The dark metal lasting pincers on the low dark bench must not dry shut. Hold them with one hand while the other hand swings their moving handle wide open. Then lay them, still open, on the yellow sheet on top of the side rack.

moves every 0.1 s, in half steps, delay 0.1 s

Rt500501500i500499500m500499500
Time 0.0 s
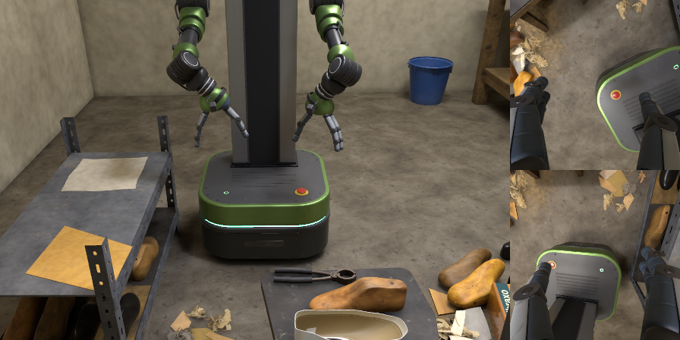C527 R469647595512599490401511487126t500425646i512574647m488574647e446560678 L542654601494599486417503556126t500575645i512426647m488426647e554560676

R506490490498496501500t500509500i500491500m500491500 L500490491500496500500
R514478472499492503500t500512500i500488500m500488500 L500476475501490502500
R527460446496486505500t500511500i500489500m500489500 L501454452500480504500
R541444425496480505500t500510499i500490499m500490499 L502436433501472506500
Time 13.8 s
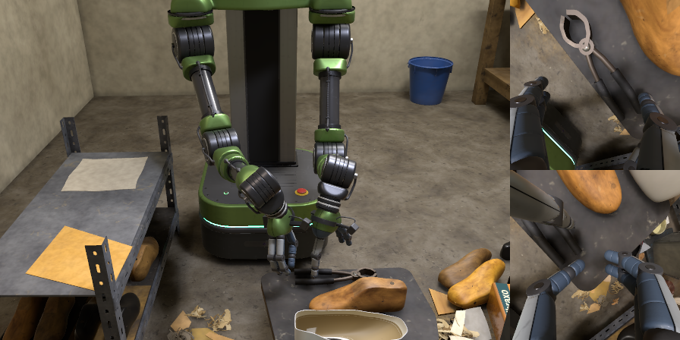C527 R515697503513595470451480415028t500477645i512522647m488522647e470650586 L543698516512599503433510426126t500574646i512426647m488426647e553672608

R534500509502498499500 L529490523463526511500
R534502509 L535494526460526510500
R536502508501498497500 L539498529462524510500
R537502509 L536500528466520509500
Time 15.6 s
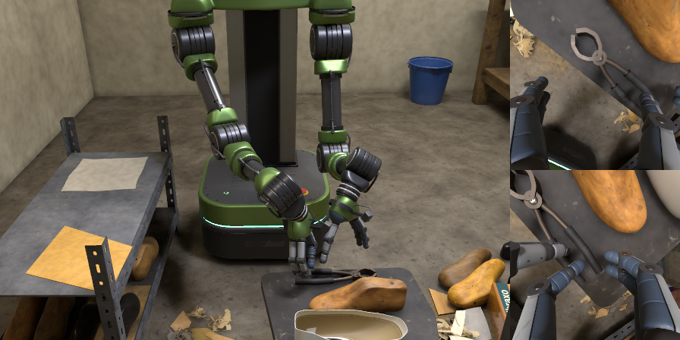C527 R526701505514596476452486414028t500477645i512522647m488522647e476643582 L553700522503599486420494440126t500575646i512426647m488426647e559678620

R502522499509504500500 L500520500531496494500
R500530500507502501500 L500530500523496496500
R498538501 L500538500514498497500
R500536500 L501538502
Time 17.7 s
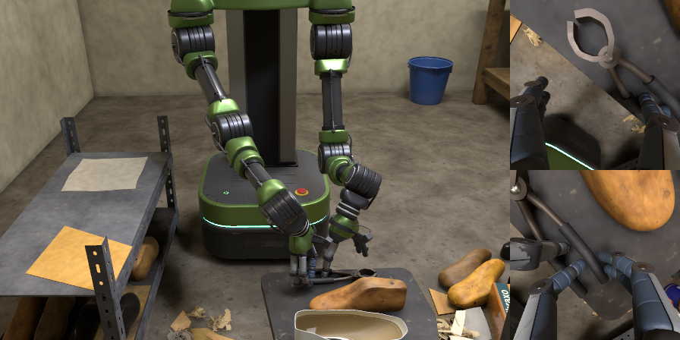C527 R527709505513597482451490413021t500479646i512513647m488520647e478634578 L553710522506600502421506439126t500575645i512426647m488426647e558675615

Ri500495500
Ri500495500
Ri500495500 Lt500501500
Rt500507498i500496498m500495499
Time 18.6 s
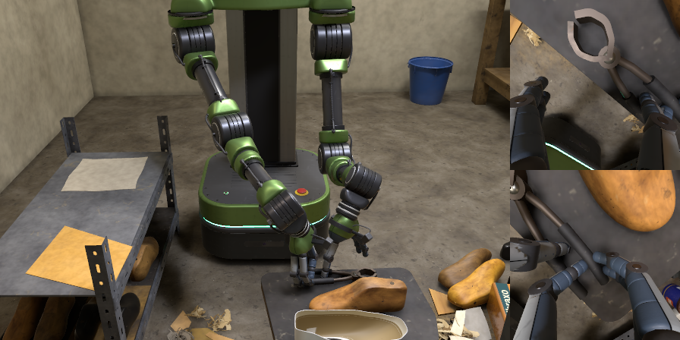C527 R527710505513597481451490413012t500482644i512506645m488517646e478635578 L553710522506600502421506439126t500576645i512426647m488426647e558675615

hold
Rt500527487 L500502509
R494504501 L500502516500504500500
R486504496 L498506526500508500500
R477504492 L497508531500512500500
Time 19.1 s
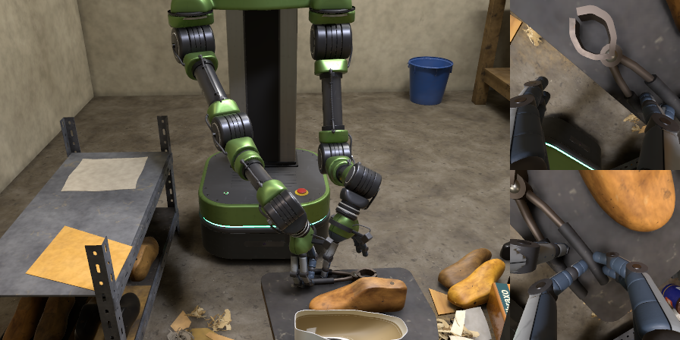C527 R527710505513597481451490413012t500482644i512505645m488517646e478635578 L553710523506600502421506439126t500577644i512426647m488426647e558676616

R468504488 L494508535502516499500t500496503
R461504483 L492506536502520499500t500492504
R460504481 L500506537503522501500t500488506
R462504480 L509504538503524501500t500483508
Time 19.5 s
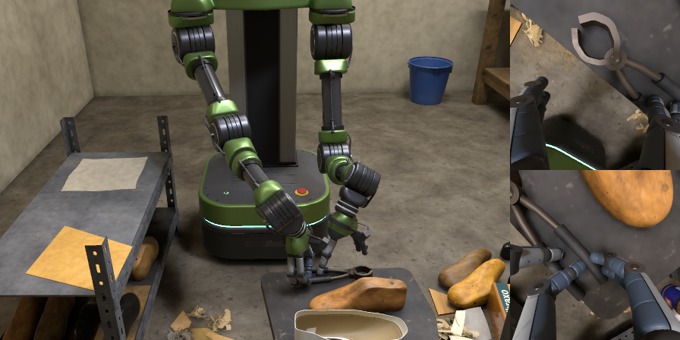C527 R524710505514597482452491413013t500478644i512501644m488515645e476635577 L553710526506600500419505442126t500586640i512426647m488426647e558677619

Rt500532485m500481491 L520504532503522501500t500480509
R474506487 L522504527504518498500t500477510
R480506488 L518504520t500475511
L512504514t500473511
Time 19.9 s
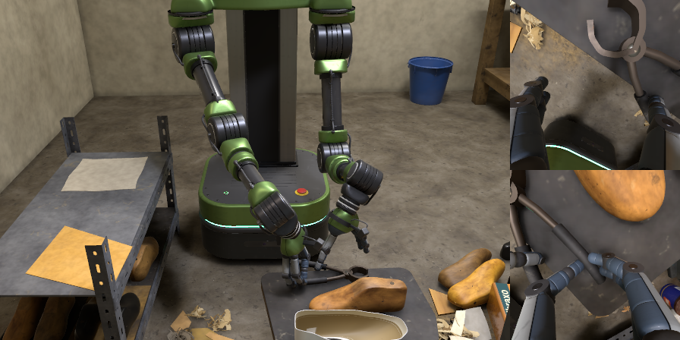C527 R522710504514597482452491412013t500476645i512499643m488513645e475635577 L554710531505600500413504450126t500586640i512426647m488426647e559678622

L504504507t500471511
L496504500t500470511
L490498494t500469510
L487494489t500470509
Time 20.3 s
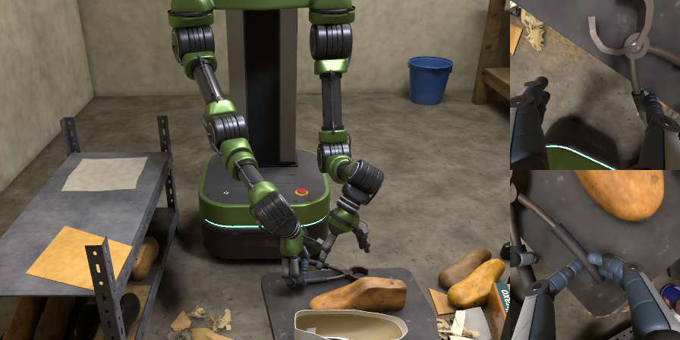C527 R522709503514597482452491413013t500475645i512499642m488512644e475635577 L554710531505600500413504452126t500581643i512426647m488426647e559678621

R481506490 L486490487t500473508
L485486485
L487488484
L490494485t500485504
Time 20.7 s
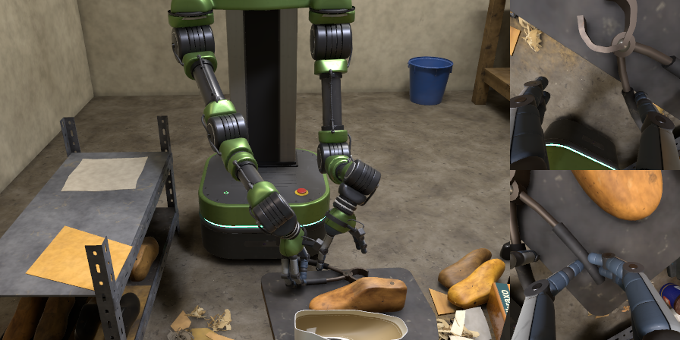C527 R521710503514597482452491413012t500476644i512499643m488512644e475635577 L551709528505600500412505452125t500568648i512426647m488426647e558677618

Lt500489502
L498498496t500493501
Lt500497500
Lt500499500
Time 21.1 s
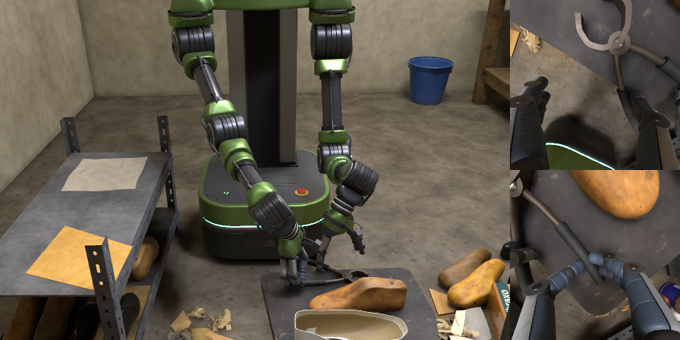C527 R520710503514597482451491413012t500477644i512500643m488512644e474635576 L550708526506600501412506452119t500562650i512426647m488426647e558676616

Lt500502500
L501498502500502500500t500504499
Lt500505499
Lt500505498
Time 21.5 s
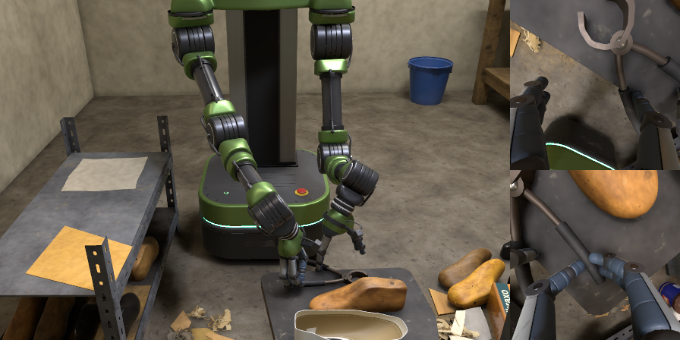C527 R520710502514597481451490413012t500478644i512501643m488513645e474635576 L550708526506600501412506453123t500566649i512426647m488426647e558676616

L502502504t500505498
L507508508t500505498
Rt500530486i500483490m500482491 L513514516t500504498
L521516522t500503499
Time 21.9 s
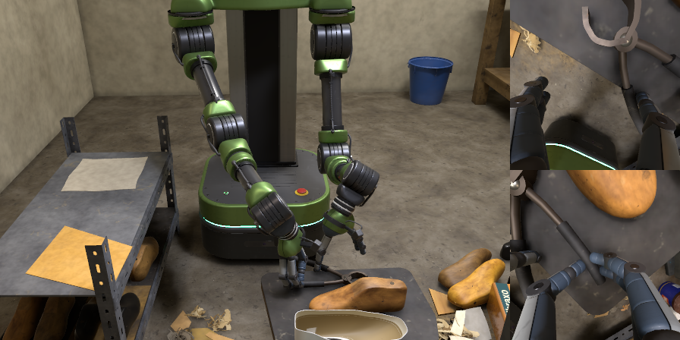C527 R520710502513597481451490413011t500479644i512501643m488513645e474635576 L550708526506600501412506453126t500572647i512426647m488426647e558676616

L528514530t500501500
L534512536
L535508538t500491504
L533506535t500484508
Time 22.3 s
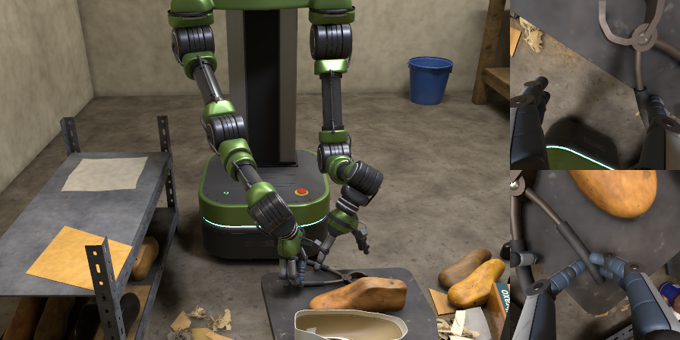C527 R520710502513597481451490413011t500478644i512501643m488513644e474635577 L554710529505600500412504452126t500588639i512426647m488426647e559677620

L529506528t500478511
Lt500472514
R494506497 L509512513t500467515
L497516504t500465515
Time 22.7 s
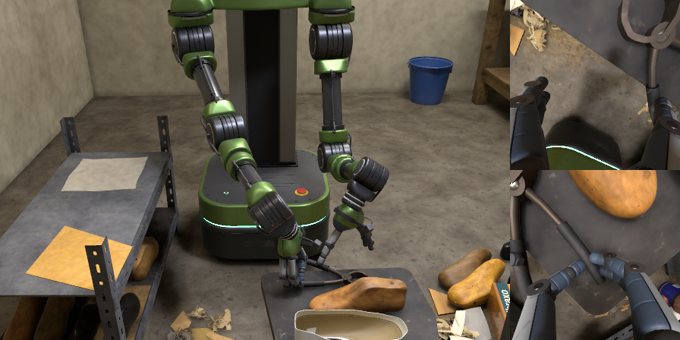C527 R520710502513597481451490413011t500479644i512501643m488513644e474635577 L558709533503600498412502452126t500592636i512426647m488426647e560678623

L485516494t500468512
R495506498 L479512486t500469511
L477510483t500471509
L477508478t500475507
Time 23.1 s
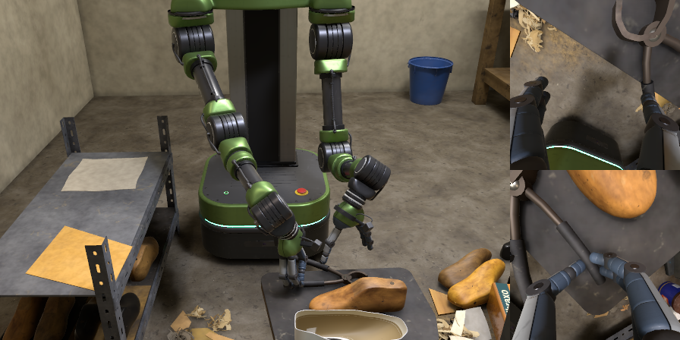C527 R520710502513597481451490413011t500479644i512501643m488513644e474634576 L556707532501600497412499453126t500575645i512426647m488426647e560678623

L480510477t500481505
L482512476t500487503
L488516479t500494502
Lt500499500
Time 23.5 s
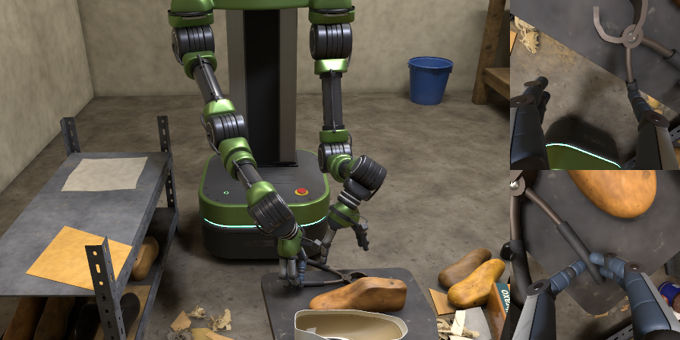C527 R520710502513597481451490413011t500479644i512501643m488513644e474634576 L552706527501600498411500454115t500558651i512426647m488426647e559676617

Lt500504499
Lt500507498
Lt500507498
Lt500506498
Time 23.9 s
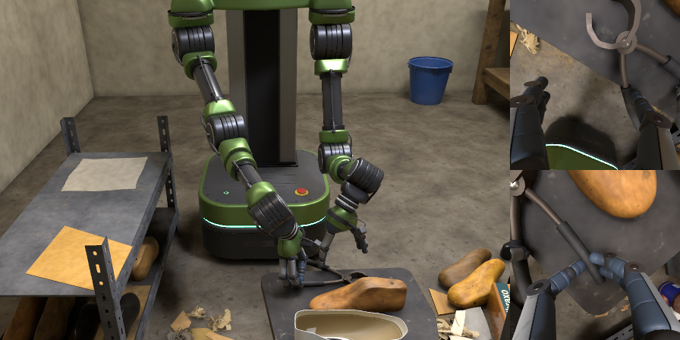C527 R520710502513597481451490413011t500478644i512501643m488513644e474635576 L551707526503600499412502453122t500565649i512426647m488426647e559676617

L497504504t500505499
L493502499501504497500t500504499
L486500496501508497500t500503499
L483500493499516498500
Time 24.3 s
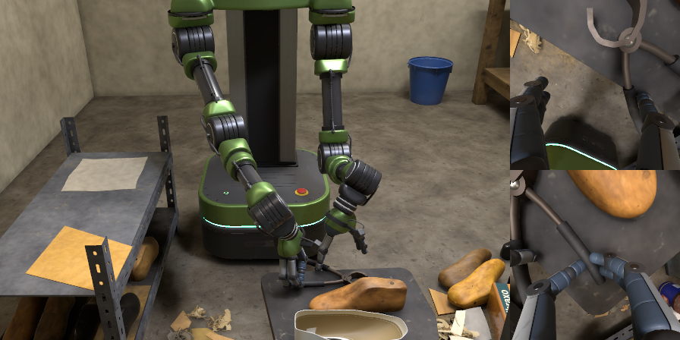C527 R520710502513597481451490413011t500479644i512501643m488513644e474635576 L551708526505600501412505453126t500573647i512426647m488426647e558676617

L482504496499524498500
L489510504500524500500
L500514512500520500500
L509512520500512500500
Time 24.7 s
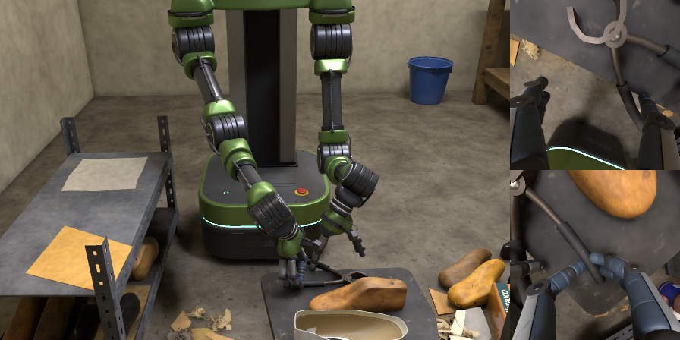C527 R520710502513597481451490413011t500479644i512501643m488513644e474635576 L548709526506600500406506465126t500575646i512426647m488426647e558676615

L515510524
L520506528
L525506529502502499500
L525504529t500492503
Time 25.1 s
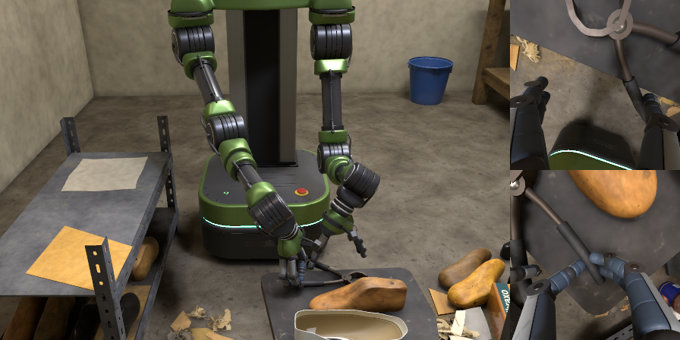C527 R520710502513597481451490413011t500478644i512501643m488513644e474635576 L550710528506600499405505468126t500582642i512426647m488426647e558677618

L522504527t500488505
Lt500485507
L510504515t500480509
R492504498i500482489m500483492 Lt500476511
